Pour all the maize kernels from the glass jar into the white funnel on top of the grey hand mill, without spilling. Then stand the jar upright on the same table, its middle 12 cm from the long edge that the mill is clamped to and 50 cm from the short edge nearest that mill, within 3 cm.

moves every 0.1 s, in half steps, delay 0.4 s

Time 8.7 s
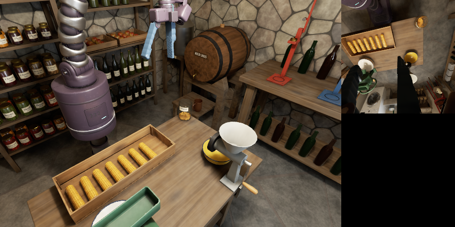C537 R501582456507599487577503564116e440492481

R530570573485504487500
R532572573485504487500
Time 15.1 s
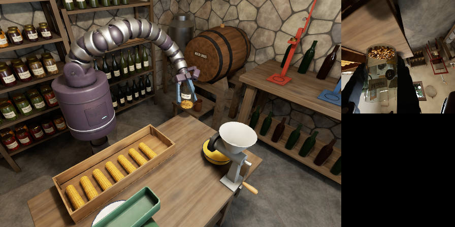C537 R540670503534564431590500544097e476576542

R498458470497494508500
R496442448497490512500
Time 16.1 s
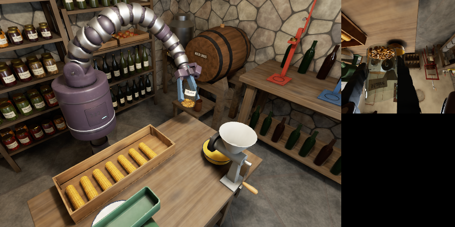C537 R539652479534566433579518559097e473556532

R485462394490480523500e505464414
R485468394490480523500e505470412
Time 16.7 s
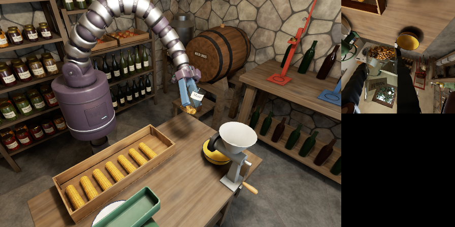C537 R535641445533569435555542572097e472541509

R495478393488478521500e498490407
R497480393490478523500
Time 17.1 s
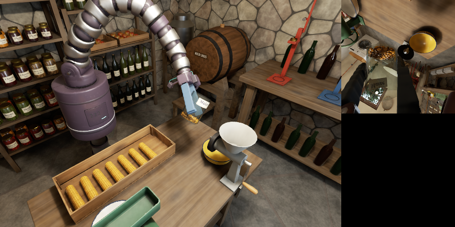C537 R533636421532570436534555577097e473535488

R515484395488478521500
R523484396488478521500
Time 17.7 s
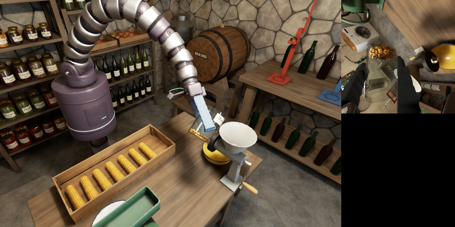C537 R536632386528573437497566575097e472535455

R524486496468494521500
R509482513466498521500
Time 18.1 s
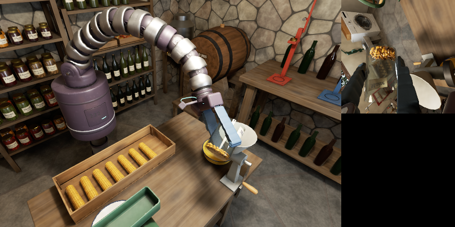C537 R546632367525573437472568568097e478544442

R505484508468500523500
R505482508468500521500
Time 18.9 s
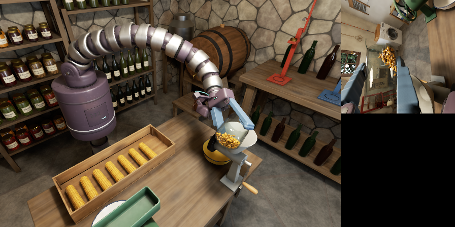C537 R550626370507542410446578532097e495564461

R500482504481502512500
R500480504483502513500
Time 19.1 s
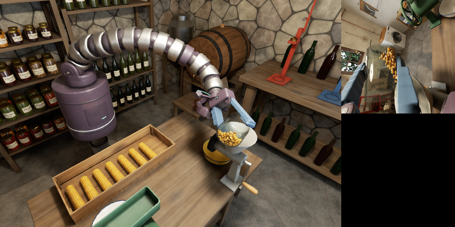C537 R550625370505534406440576525097e497569463

R502478504483500513500
R500480506483500513500
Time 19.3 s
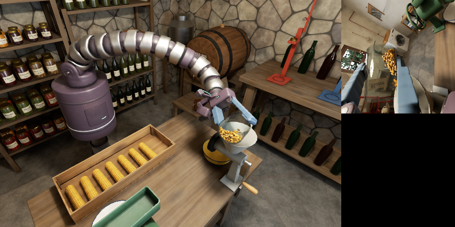C537 R551623371503527404436575519097e498573465

R500484506481500512500
R503482508481500512500
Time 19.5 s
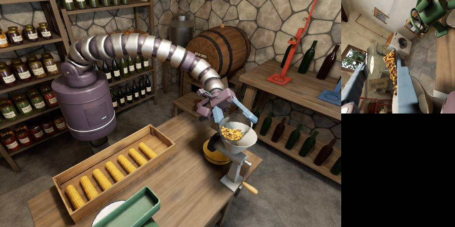C537 R551622371502521402433572514097e499578467

R503480508483500511500
R500482506485500509500
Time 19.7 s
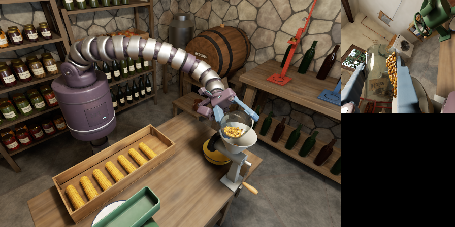C537 R551619372501515401429570510097e500581468

R498488504489500509500
R498492502494500505500
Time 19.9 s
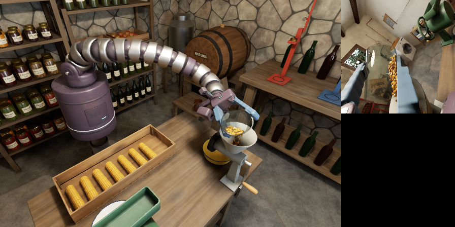C537 R552618372501508400426567505097e501586468

hold
hold
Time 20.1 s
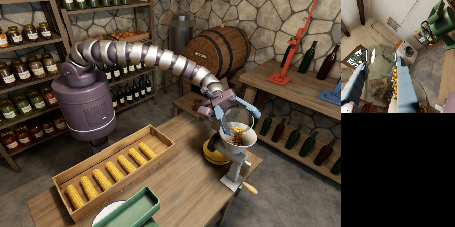C537 R553616373500502400423564501097e501590469

R496494500500500498500
hold
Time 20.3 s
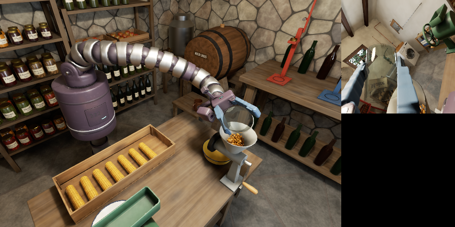C537 R553616374500498400421561499097e501592470

hold
hold
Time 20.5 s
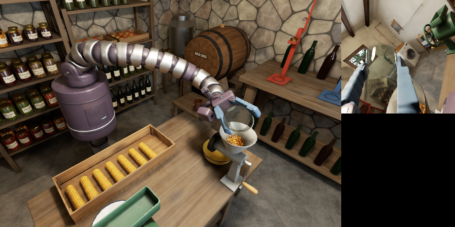C537 R553616374500498400421561498097e502593470

hold
hold
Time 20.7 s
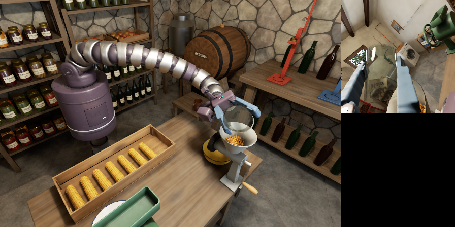C537 R553616374500498400421561498097e501593470

hold
R491496493506500495500
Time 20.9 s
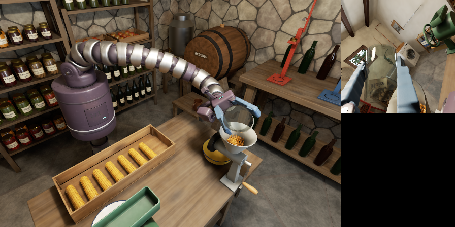C537 R553616374500498400421561498097e502593470

R483500485513500489500
R474502476521502484500
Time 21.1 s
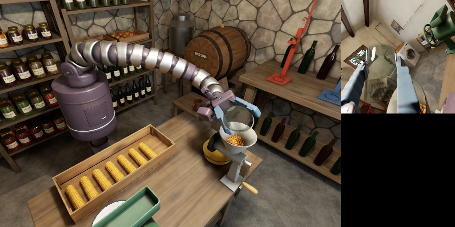C537 R553616374500498400421561498097e502593470

R468506471528504480500
R462506471532506477500
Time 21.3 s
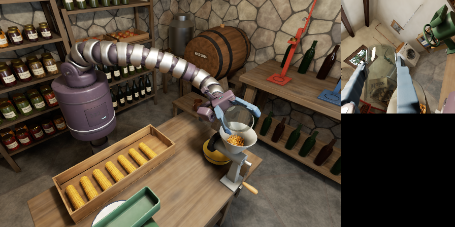C537 R553616374500498400421562499097e502593470

R460510475532504477500
R458508478530506474500
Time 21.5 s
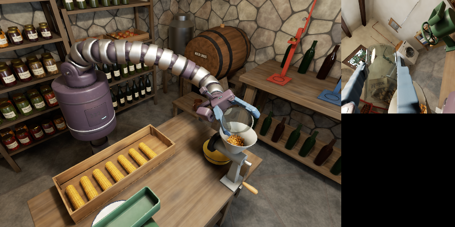C537 R551616371500504400424565502097e501589469

R456516478532506477500
R459514483532506477500
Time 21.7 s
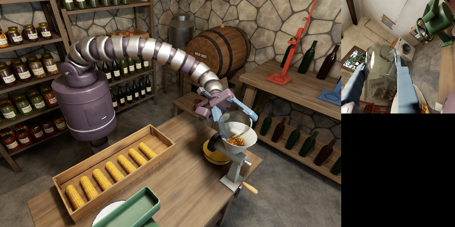C537 R547618368499514401429570511097e500581466

R459522485530506474500
R461520489528508474500
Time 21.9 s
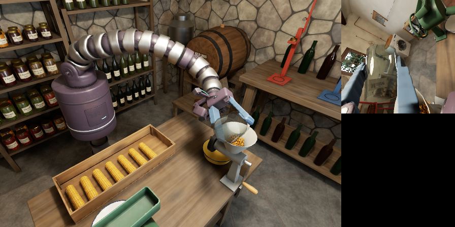C537 R543619365499526403436574520097e497572463

R459530491530508476500
R464528493530508474500
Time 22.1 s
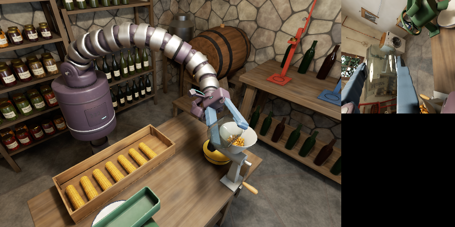C537 R539621363500537407443576531097e494564459

R464532495528508474500
R468536497526508474500
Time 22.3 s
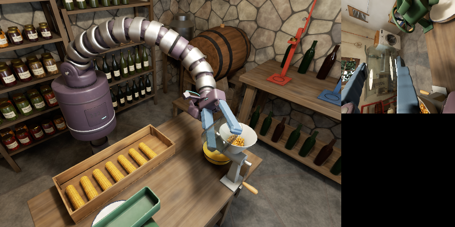C537 R535624361501547412451577540097e490557455

R472536500526508472500
R476538500526508472500
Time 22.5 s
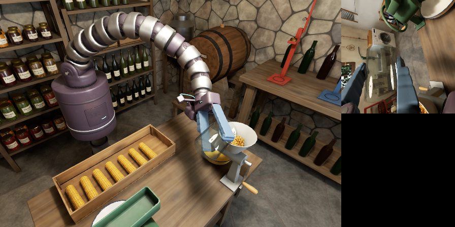C537 R531628360503556417460576550097e486552451

R476542502526508474500
R480544502526508472500
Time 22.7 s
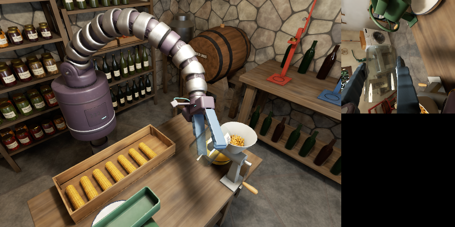C537 R528632360506564423469574559097e482548446

R486542503525508470500
R488542503525506470500
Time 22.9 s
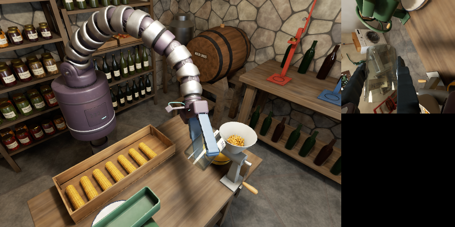C537 R525637360511570430479571568097e477545441

R492542505523506470500
R492542503523506468500
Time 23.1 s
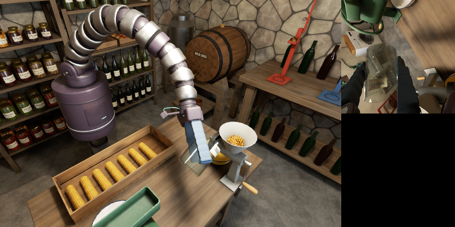C537 R524641360514575435485567573097e473544436

R494542503523506470500
R496534504518504475500
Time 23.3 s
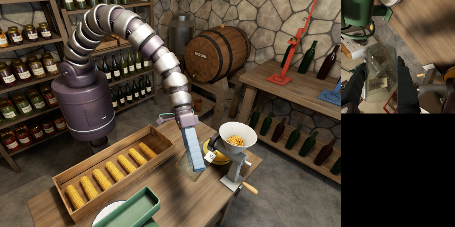C537 R522647360522579443497559581097e468544430

R498526504514504479500
R498522502512504481500
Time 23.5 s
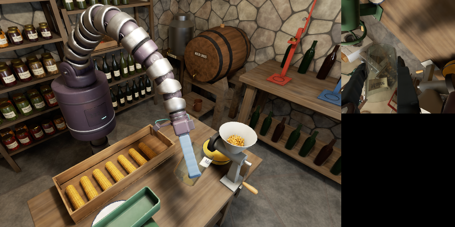C537 R522652361530581449505552585097e464546425

R498520502512502481500
R502518504510502481500
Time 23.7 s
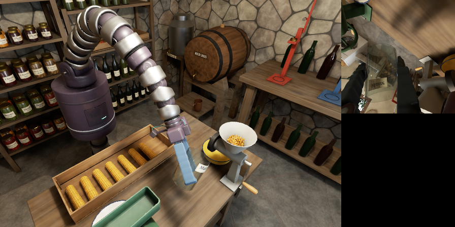C537 R521657361537581455513543589097e459548420

R498520504509504483500
R496530506512504481500
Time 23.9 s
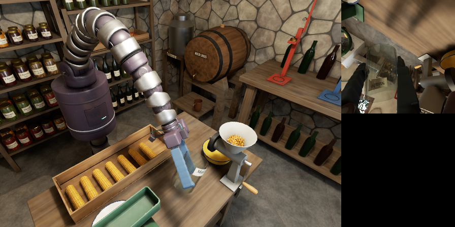C537 R521660361542581459517537591097e457550416

R498538502514504477500
R504542504516504471500e463576485
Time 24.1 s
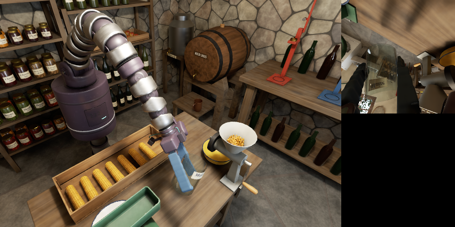C537 R522663362548580463520531593097e454553413

R500562504517504469500e469598487
R496580506519504469500e483606485
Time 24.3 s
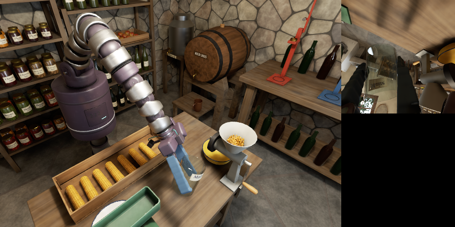C537 R522666363552578466524526594097e449557410

R498576500512504475500e501596486
R500574500505504484500e519584494
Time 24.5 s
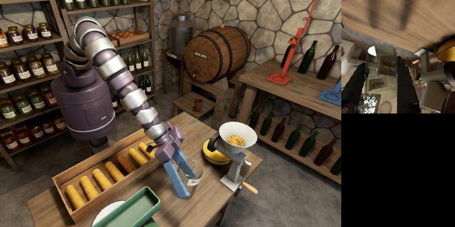C537 R523670362559575469527518595097e445563407

R500562502e524566504
R498544504e521544508
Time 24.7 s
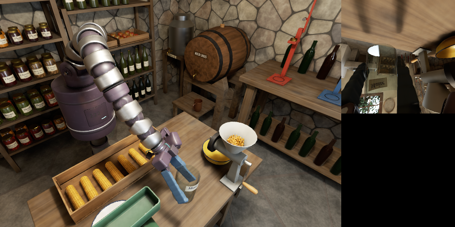C537 R523678363567570474529507595097e441572405

R500518502500500500500e513522507
Re508508503
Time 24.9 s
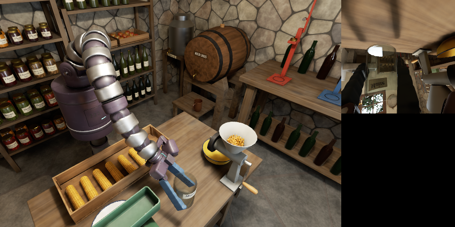C537 R523686363572565476531500595097e441582403

hold
hold
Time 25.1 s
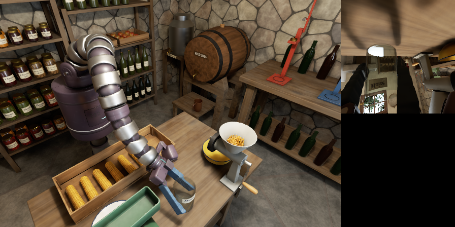C537 R523693363573564477531499595097e443590403

R498496502
hold
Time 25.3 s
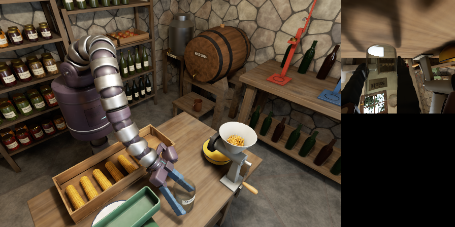C537 R523694363573564477531498595097e445593404

R498496502
R498498504
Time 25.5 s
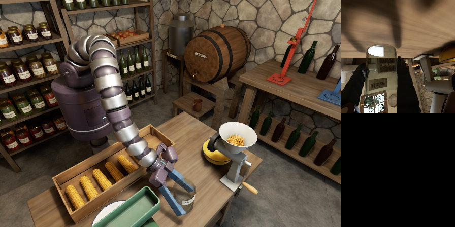C537 R523694363573564477532498595097e445593404

hold
hold
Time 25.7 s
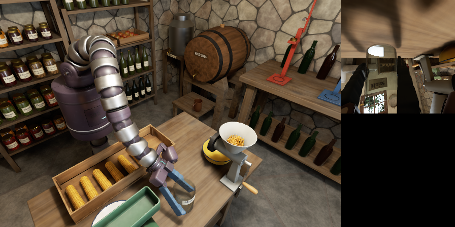C537 R523695363573564477532499595097e445593404

hold
hold
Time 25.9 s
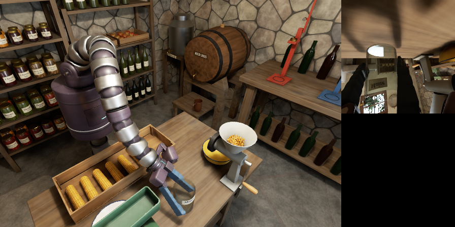C537 R523695363573564477532499595097e445593404

R498500500
R498506500
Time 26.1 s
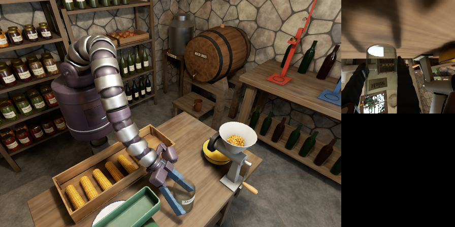C537 R523695364573564477532499595097e445593404

R498508502
R498504502
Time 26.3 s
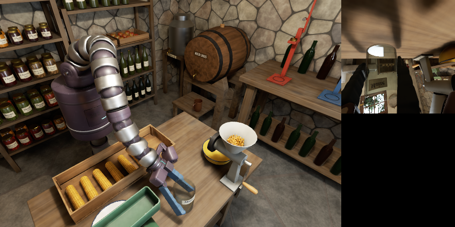C537 R523695364573564477532499595097e445593404

R500502502
R500502502
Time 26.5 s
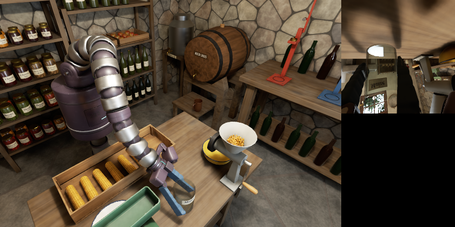C537 R523696363573564477531499595097e445593404

R498504502
R498494502500500500500
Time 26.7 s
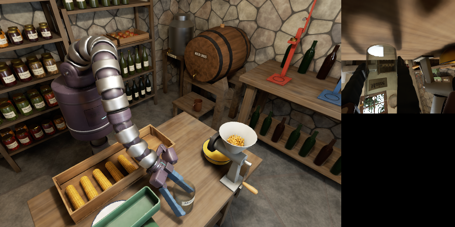C537 R523697363573564477531498595097e445595404

hold
hold
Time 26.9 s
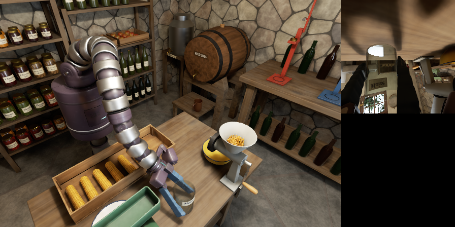C537 R523697363573564476532499595097e446595405

R500496502
hold
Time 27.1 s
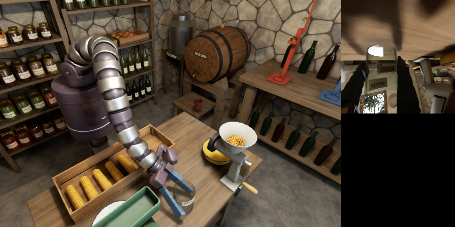C537 R523698363573564476532499595097e446596405

hold
R498496502500500500518
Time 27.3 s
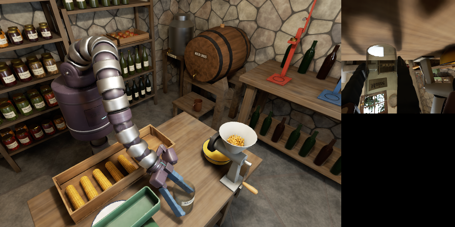C537 R523697363573564476532499595097e446596405

hold
hold
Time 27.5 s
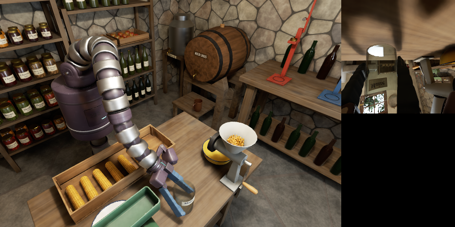C537 R523697363573564476532499595097e446596405

hold
R494488503
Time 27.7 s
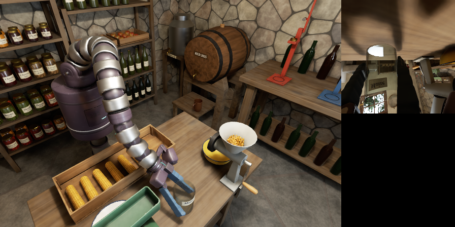C537 R523697363573564476532499595097e446596405

R487474509e481476490
R479452516e461452481
